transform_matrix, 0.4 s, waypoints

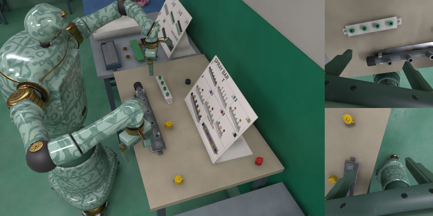R 504 -313 199, 0 0 -100, -62 -78 0, 110. L 493 201 196, 0 1 -100, -1 -100 -1, 110. Base. Camera 679 -877 1023, -9 69 -72, 99 10 -3
right matrix: 0.782 -0.623 0.001 0.504 -0.623 -0.782 0.001 -0.313 0.001 -0.001 -1.000 0.199; gripper: 0.110
left matrix: 1.000 -0.006 -0.003 0.493 -0.006 -1.000 0.007 0.201 -0.003 -0.007 -1.000 0.196; gripper: 0.110
base: 0.000 0.000 0.000

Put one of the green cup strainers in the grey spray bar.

right matrix: 0.777 -0.630 -0.001 0.504 -0.630 -0.777 -0.001 -0.312 0.000 0.001 -1.000 0.200
left matrix: 1.000 -0.007 -0.005 0.492 -0.007 -1.000 0.008 0.201 -0.005 -0.008 -1.000 0.196
base: 0.029 0.002 -0.025
